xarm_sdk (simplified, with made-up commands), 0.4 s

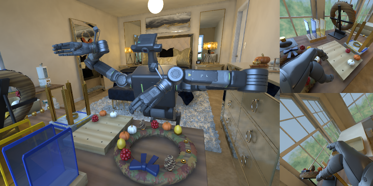R 431 -382 397, 98 2 -18, 5 -99 15, 96, tips 15 -12 123, 21 106 124, 4 106 125, -13 107 122, -28 104 102. L 435 10 114, -19 -61 -77, -96 29 0, 60, tips 15 -9 124, 24 -84 125, 6 -84 125, -10 -41 64, -21 -40 58. Base. Camera 992 247 357, -89 -36 -27, -36 93 -4
right.set_servo_cartesian([430.7, -381.8, 396.6, 140.0, -76.1, 42.1])
right.set_gripper_position(850)
right.move_thumb(14.9, -12.0, 123.1)
right.move_index(21.1, 105.6, 124.2)
right.move_middle(3.9, 106.3, 125.3)
right.move_ring(-12.6, 106.7, 121.6)
right.move_little(-28.2, 104.4, 102.2)
left.set_servo_cartesian([435.2, 9.5, 114.2, -179.9, -39.6, -107.2])
left.set_gripper_position(530)
left.move_thumb(15.1, -9.1, 124.4)
left.move_index(23.7, -83.5, 125.0)
left.move_middle(6.2, -84.3, 125.0)
left.move_ring(-9.6, -40.9, 64.0)
left.move_little(-21.4, -39.9, 57.6)
base.move(0.0, 0.0, 0.0)

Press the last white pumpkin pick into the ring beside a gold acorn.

right.set_servo_cartesian([430.8, -382.8, 396.1, 139.7, -76.2, 42.5])
left.set_servo_cartesian([410.6, -100.0, 112.6, -180.1, -40.0, -104.8])
left.set_gripper_position(526)
left.move_thumb(15.2, -9.2, 124.4)
left.move_index(23.6, -83.7, 125.0)
left.move_middle(6.1, -83.8, 125.0)
left.move_ring(-9.6, -39.9, 65.6)
left.move_little(-21.7, -39.7, 58.9)
